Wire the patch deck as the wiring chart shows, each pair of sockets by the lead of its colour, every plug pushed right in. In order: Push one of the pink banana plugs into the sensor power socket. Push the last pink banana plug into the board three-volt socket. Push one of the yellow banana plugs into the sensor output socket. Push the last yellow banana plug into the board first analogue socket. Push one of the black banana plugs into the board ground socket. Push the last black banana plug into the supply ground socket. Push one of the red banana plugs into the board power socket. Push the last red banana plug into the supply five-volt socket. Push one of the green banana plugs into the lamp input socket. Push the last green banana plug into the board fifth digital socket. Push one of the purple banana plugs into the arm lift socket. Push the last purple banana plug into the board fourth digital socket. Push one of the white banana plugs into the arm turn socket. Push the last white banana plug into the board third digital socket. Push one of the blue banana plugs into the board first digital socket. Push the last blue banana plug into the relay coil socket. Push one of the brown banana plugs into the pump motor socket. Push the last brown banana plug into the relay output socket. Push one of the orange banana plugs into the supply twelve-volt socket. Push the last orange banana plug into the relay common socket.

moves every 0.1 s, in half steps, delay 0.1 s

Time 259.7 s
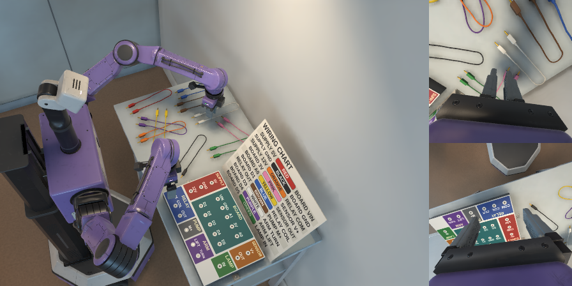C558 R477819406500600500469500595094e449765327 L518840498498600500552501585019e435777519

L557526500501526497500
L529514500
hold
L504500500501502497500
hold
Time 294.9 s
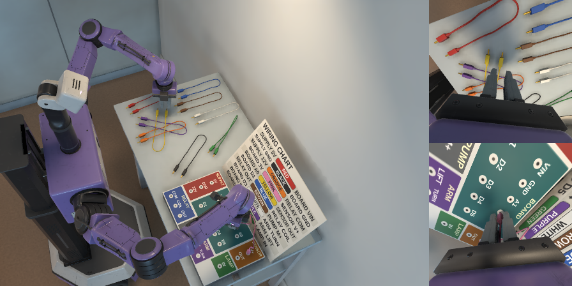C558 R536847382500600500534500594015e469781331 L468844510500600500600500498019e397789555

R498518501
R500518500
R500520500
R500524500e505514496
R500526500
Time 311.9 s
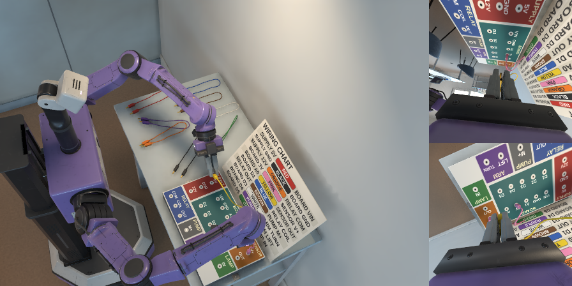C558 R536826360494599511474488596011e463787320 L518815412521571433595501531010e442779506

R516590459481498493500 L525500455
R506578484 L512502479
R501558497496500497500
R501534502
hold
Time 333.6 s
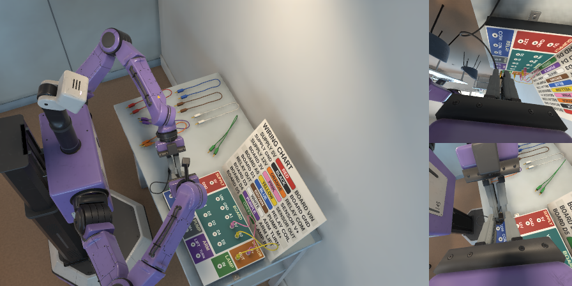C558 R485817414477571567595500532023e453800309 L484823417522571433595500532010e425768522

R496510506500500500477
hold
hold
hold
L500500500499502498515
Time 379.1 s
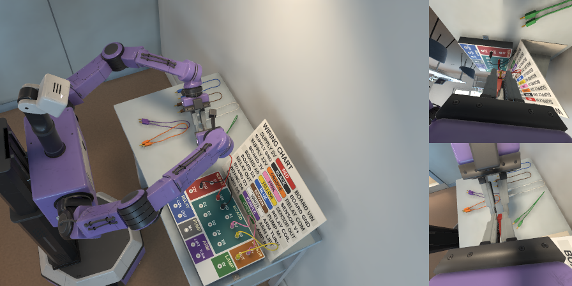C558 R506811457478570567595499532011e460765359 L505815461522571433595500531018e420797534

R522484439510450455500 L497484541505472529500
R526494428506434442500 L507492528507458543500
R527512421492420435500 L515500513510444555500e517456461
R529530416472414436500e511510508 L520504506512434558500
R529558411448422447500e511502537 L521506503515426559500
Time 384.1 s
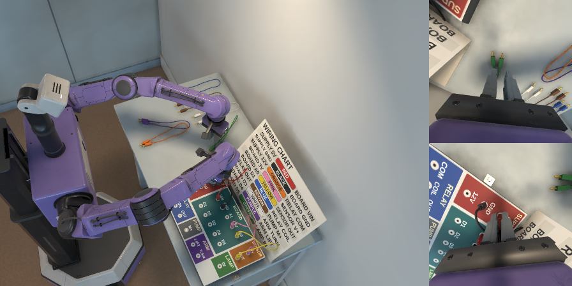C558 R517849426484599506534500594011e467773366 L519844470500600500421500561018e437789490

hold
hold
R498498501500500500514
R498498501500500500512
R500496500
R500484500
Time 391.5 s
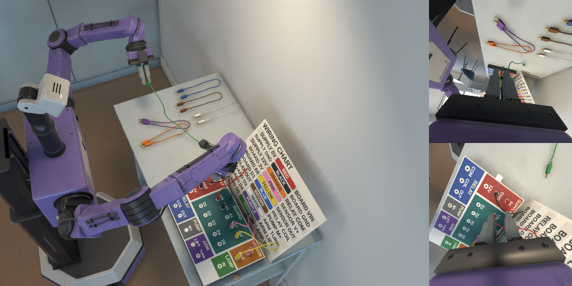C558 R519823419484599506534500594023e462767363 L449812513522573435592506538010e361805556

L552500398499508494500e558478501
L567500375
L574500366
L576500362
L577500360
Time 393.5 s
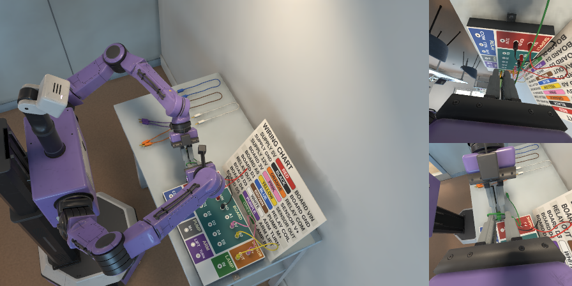C558 R498810420478572566595499532022e447767329 L495822426522570432595500531010e425788523

R498498501
hold
hold
hold
hold
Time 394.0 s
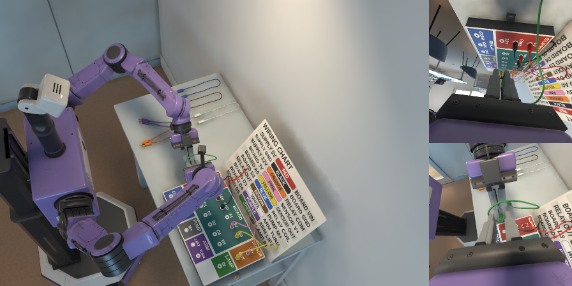C558 R498809421478571567595500531022e446767329 L496822426522571433595500531010e425788523

hold
hold
hold
hold
hold
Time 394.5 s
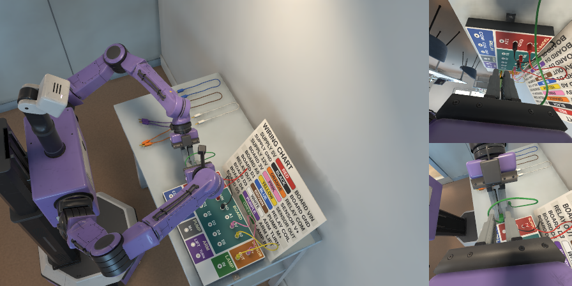C558 R498809421478571567595500531022e446767329 L496822426522571433595500531010e425788522

hold
hold
hold
hold
hold
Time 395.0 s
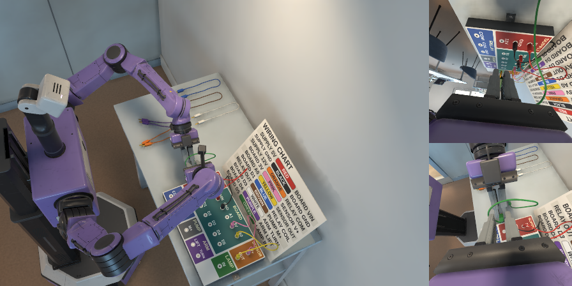C558 R498809421478571567595500532022e446767329 L496822426522571433595500531010e425788522

hold
hold
hold
hold
hold
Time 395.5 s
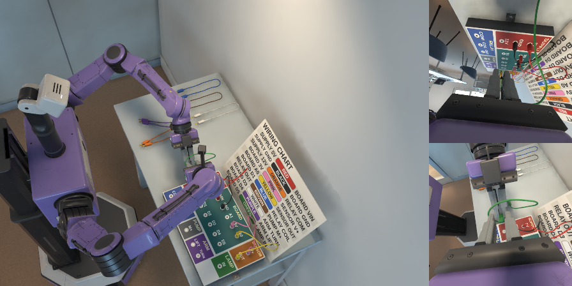C558 R498809421478571567595500532022e446767329 L496822426522571433595500531010e425788522

hold
hold
hold
hold
hold
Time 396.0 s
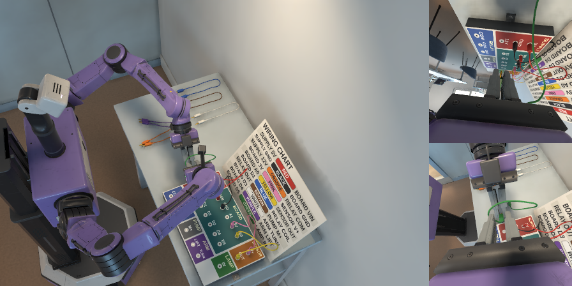C558 R498809421478571567595500532022e446767329 L496822426522571433595500531010e425788522

hold
hold
hold
hold
hold
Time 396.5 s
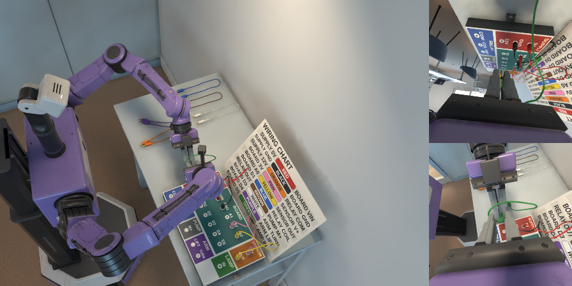C558 R498809421478571567595500532022e446767329 L496822426522571433595500531010e425788522

hold
hold
hold
hold
hold
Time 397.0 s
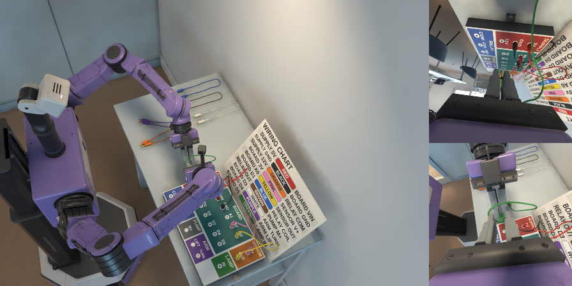C558 R498809421478571567595500532022e446767329 L496822426522571433595500531010e425788522

hold
hold
hold
hold
hold
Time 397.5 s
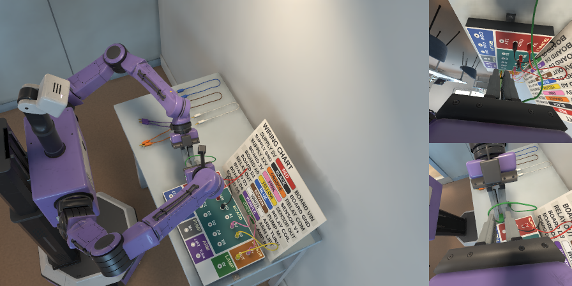C558 R498809421478571567595500532022e446767329 L496822426522571433595500531010e425788522

hold
hold
hold
hold
hold
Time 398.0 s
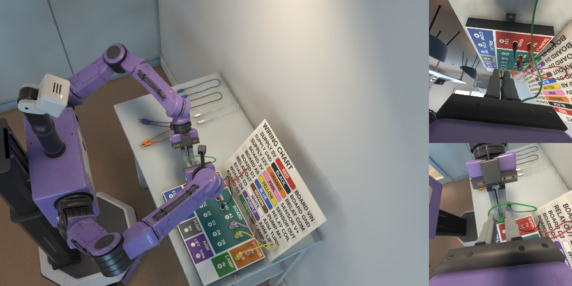C558 R498809421478571567595500532022e446767329 L496822426522571433595500531010e425788522

hold
R498510501
R497520504
R495538509
R494550512
R495548513500502500500
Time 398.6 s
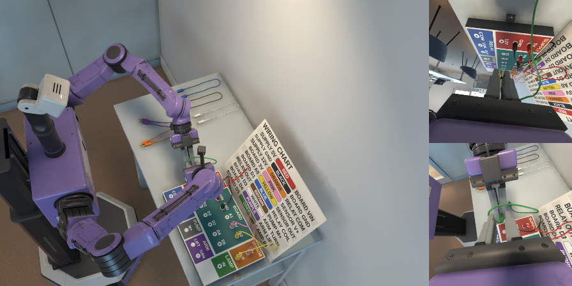C558 R497812421478571567595500532023e447767329 L496823426522571433595500531010e425788522

R495538513
R496522511 L499496498
R497514508500500500478
hold
hold
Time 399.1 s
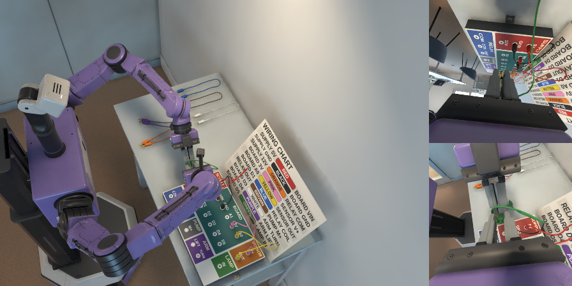C558 R497818423478571567595500531012e448768329 L496823426522572434595500531010e425788522

hold
L500494496497500499515
L500492496497500499508
L499496498
R499488512512502501500 L495512509508502503507
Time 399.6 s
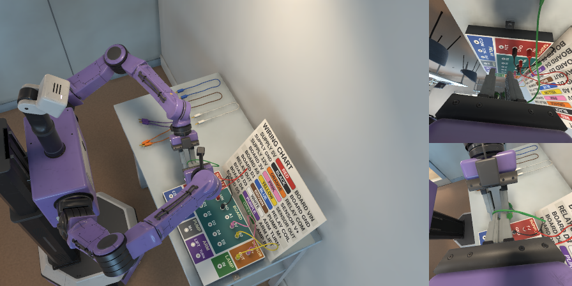C558 R497817423479572566595500531003e448767330 L496825426521571433595500530018e425789523

R492490511 L504512509
hold
L506510508504498498500
hold
L511506504
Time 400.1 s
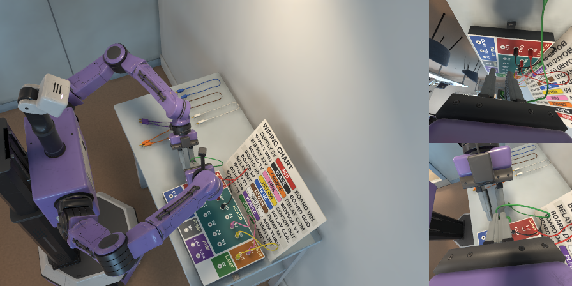C558 R498816424479569569596499529003e448768329 L494825427519574435596500528023e425788522

hold
hold
hold
hold
hold
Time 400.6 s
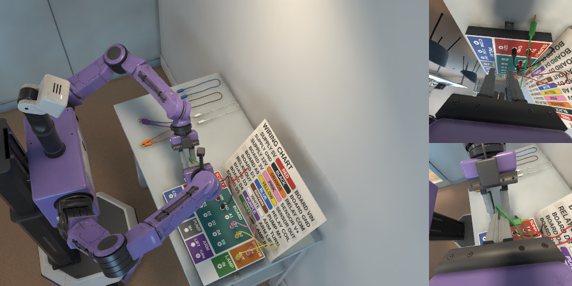C558 R497816424479568570595499530003e448768329 L495826427520574436596500530025e425788522

hold
hold
hold
R500488500 L496494511
R500474500 L492488521
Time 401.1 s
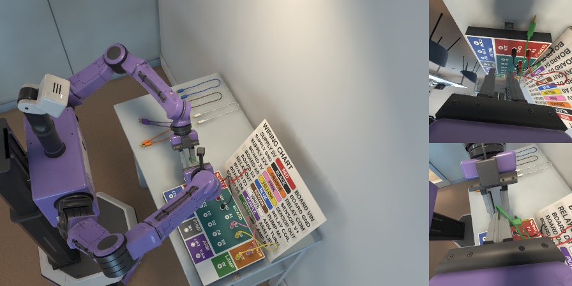C558 R497816424479568570595499530003e448768329 L495826427520574436596500530025e425788522

R500446500 L484478541501498502500
R498422501 L475472560503494507500
R499390503 L461474582509486515500e452476543
R501370506499500498500 L447482598516476525500e442468545
R505352520500502496500 L433490616522466534500
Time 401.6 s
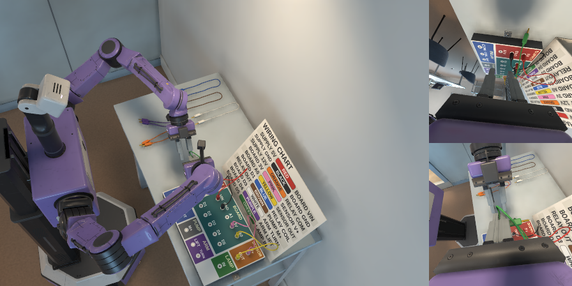C558 R497803424479568570595499530003e446765330 L491822437520577439594503534025e420786527

R511350537498504490500 L424496629528458540500
R517352565499508483500 L417498639530452541500
R526360592498510477500 L414498645532448540500e408456535
R533382617500512471500 L412496646534444539500e406462531
R540406636499514465500 L412496646537442536500e408468526
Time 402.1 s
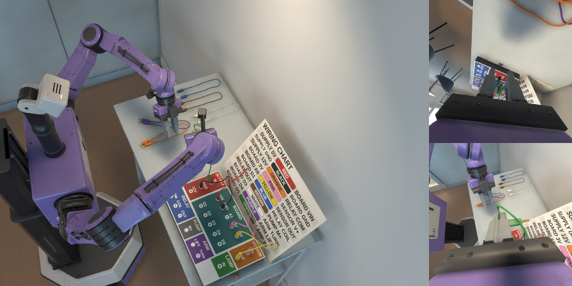C558 R500773434488571569596491526003e444756343 L476821463514590459577516562025e404777536

R544440650500516462500 L412496646538442533500e408470521
R547464650499516461500 L414496645538442529500e411474518
R544484641500516462500 L414494642539442526500e414480514
R540494627500514467500 L420494635537444522500
R533498602501512473500 L433494611533454518500
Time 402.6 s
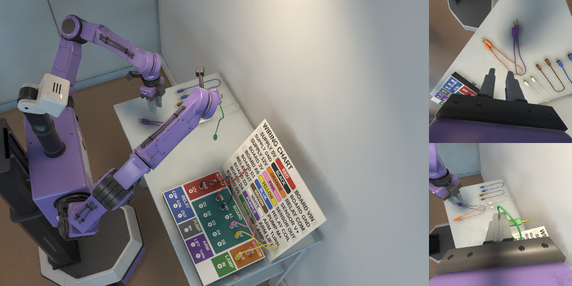C558 R509763462512572568593468518003e444752369 L459820491506599486544510589025e386772541

R528498578501510479500 L449496584526466512500
R519500549502506486500 L468496550517478508500
R512500525
hold
R504500503 L499500503
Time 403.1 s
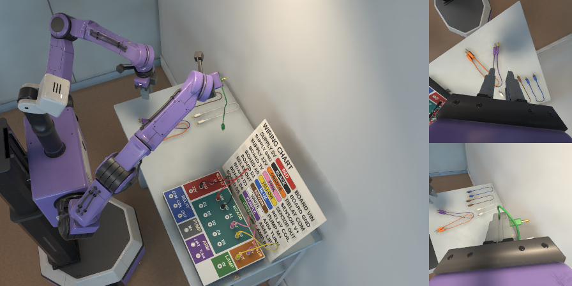C558 R513763475523570567590458513003e444753382 L451820505501600500525499597025e376771542

hold
hold
hold
hold
hold
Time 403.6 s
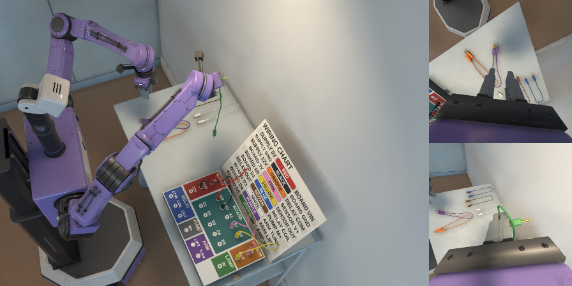C558 R513763476524570567589457513003e445754382 L451820505501600501524499597025e376770542

hold
hold
hold
hold
hold
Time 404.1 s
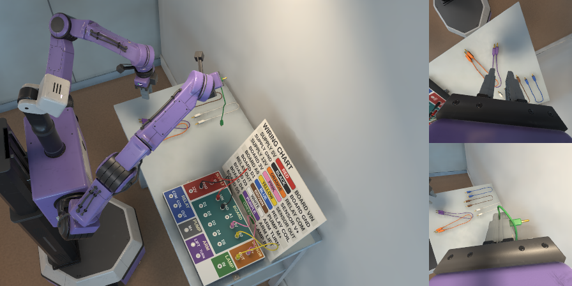C558 R513763476524570567589457513003e445754383 L451820505501600501524499597025e376770542

hold
hold
hold
hold
hold
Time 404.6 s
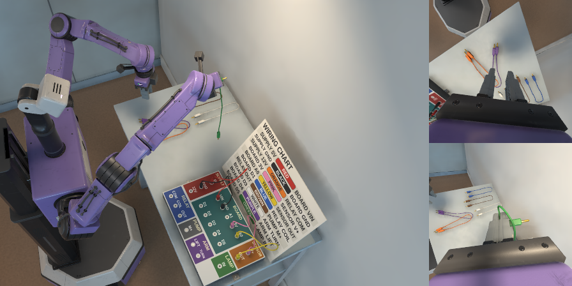C558 R513763475524570567589457513003e445754382 L451820505501600501524499597025e376770542

hold
hold
hold
hold
hold
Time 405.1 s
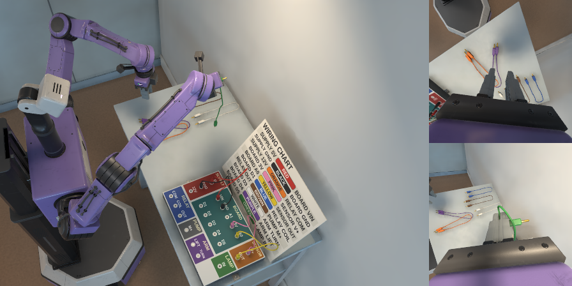C558 R513763475524570567589457513003e445754382 L451820505501600501524499597025e376770542

hold
hold
hold
hold
hold
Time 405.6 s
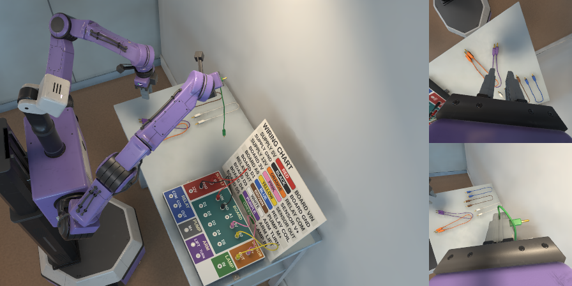C558 R513763475524570567589457513003e445754382 L451820505501600501524499597025e376770542

hold
hold
hold
hold
hold
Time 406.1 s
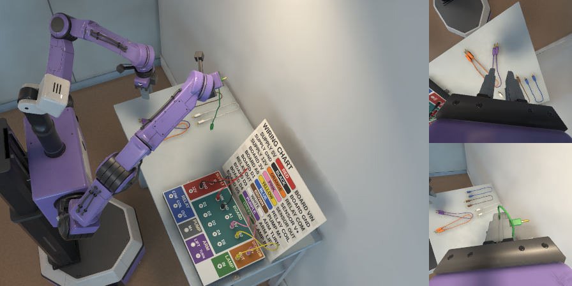C558 R513763475524570567589457513003e445754382 L451820505501600501524499597025e376770542

hold
hold
hold
hold
hold
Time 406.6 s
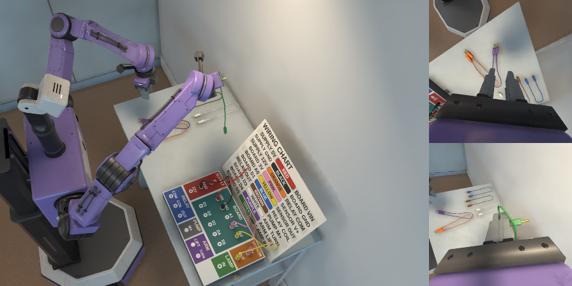C558 R513763475524570567589457513003e445754382 L451820505501600501524499597025e376770542

hold
hold
hold
hold
hold
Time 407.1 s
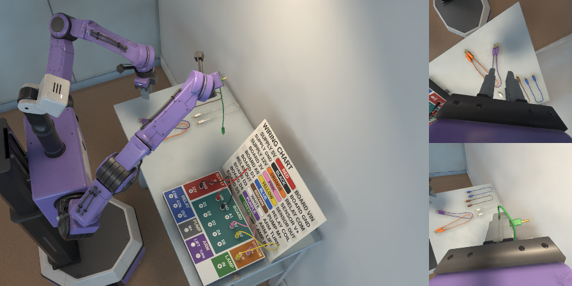C558 R513763475524570567589457513003e445754382 L451820505501600501524499597025e376770542

hold
hold
hold
hold
hold
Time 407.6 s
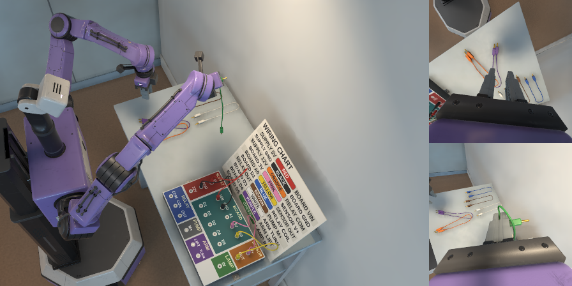C558 R513763475524570567589457513003e445754382 L451820505501600501524499597025e376770542

hold
hold
hold
hold
hold
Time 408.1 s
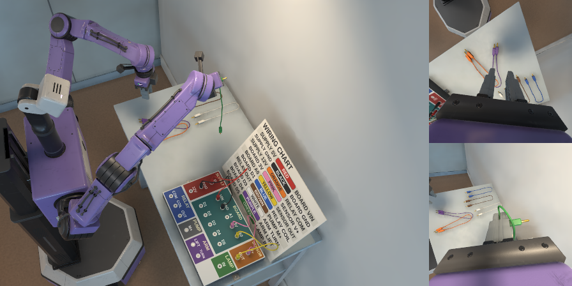C558 R513763475524570567589457513003e445754382 L451820505501600501524499597025e376770542

hold
hold
hold
hold
hold
hold
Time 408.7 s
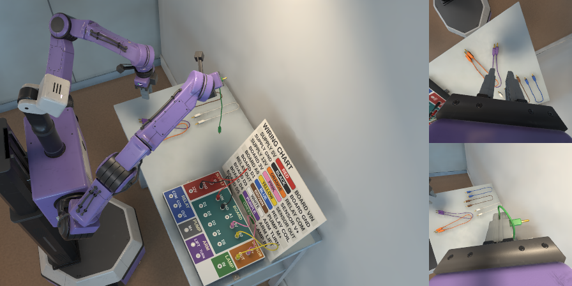C558 R513763475524570567589457513003e445754382 L451820505501600501524499597025e376770542

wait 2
R497508504
R495520509
R490542520
R488562530
R483590535
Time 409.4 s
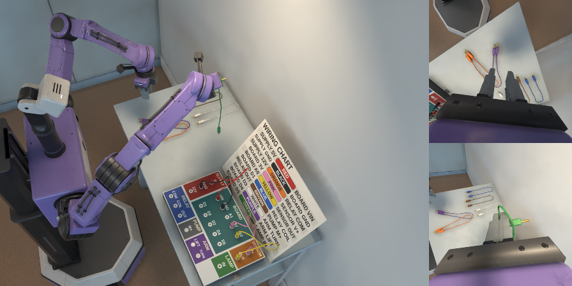C558 R512765477524570568589457513003e444753382 L451820505501600501524499597025e376770542

R484612532e498496490
R487632519496500500500e501498488
R488644508490500502500e506502495
R480652490481500507500e502502504
R466656474469500510500e495500513
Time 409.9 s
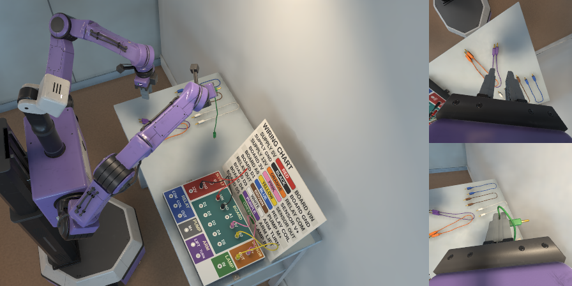C558 R510787482524571566590458514003e443753381 L451820505501600501524499597025e376770542

R444658456457500516500e483496521
R423658439445500519500e472492531
R404658424438500523500e466490536
R394658411433500523500e462492542
R389656406435500522500
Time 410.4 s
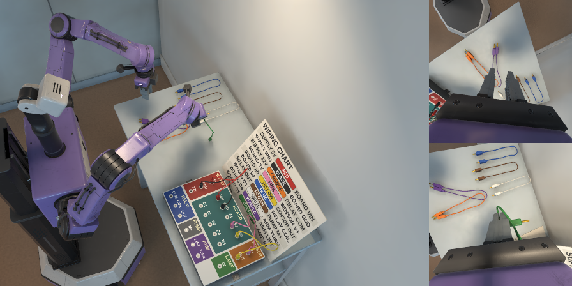C558 R499819474515589544593472523003e440752385 L451820505501600501524499597025e376770542

R389652406440500522500
R395640414451500519500
R408624426462500513500
R429598443476500509500
R448574460
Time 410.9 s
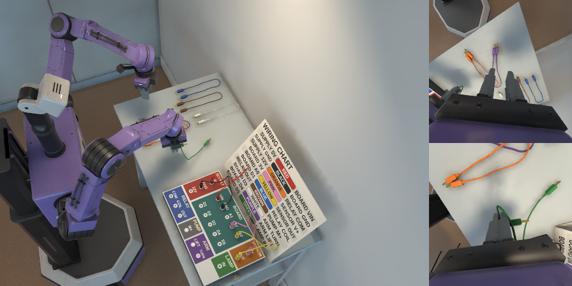C558 R478848456503600507595495530003e434751393 L451820505501600501524499597025e376770542

R469546477493500503500
R483526488
hold
R499504498500500500537
hold
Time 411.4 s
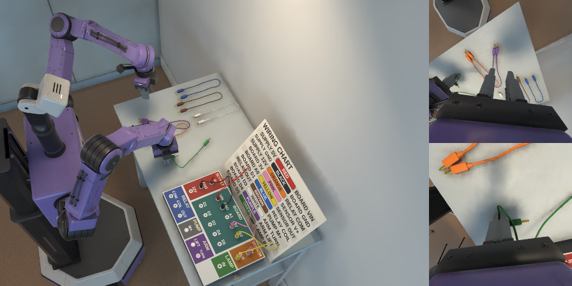C558 R471858451500600501596500530003e432752396 L451820505501600501524499597025e376770542

hold
hold
hold
hold
R500498500
R500490500
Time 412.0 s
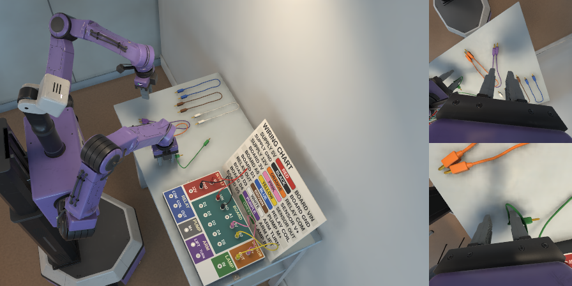C558 R471858451500600501596500530040e432752396 L451820505501600501524499597025e376770542

R500476500
R500452500e491486476
R499428498e485482467
R499410498e481478460
R499402498
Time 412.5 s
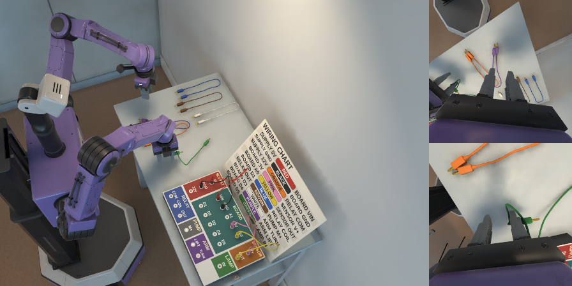C558 R471851451500600501595499530040e431750393 L451820505501600501524499597025e376770542

R500412500
R500432500
R500458500
hold
R500492500
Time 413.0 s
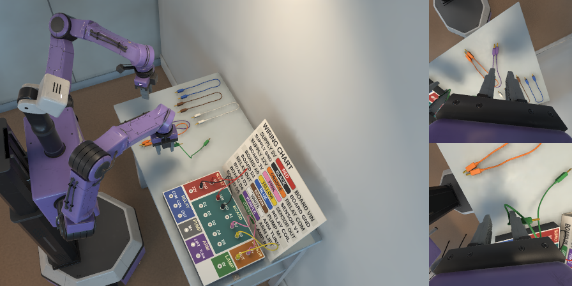C558 R471836451500600501595499530040e427747388 L451820505501600501524499597025e376770542

hold
hold
hold
R500500500508500503500 L509500505500510500500
R499500503519500507500 L522500509500522500500
R498498505539500513500 L549500519500544500500
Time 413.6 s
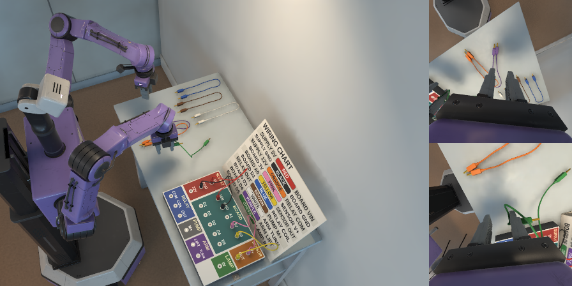C558 R471835451500600503595500530040e428747386 L451820505501600501526499596025e376771542

R497498508558500519500 L574498525501564502493e564516499
R497494512574500525500 L603498518501582502500
R497492512582500528500 L625500503500594500500
R498490510574500525500 L645502478500600500500
R499490507560500520500 L656506460502602499500e644526441
